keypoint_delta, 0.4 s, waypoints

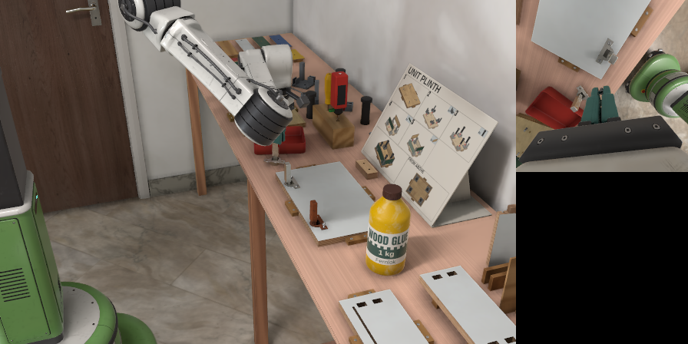R 34 745 1445, 0 100 0, -54 0 -84, 8. Camera 864, -1 51 86, 100 3 0

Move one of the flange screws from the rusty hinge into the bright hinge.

R462520592490500497509500504
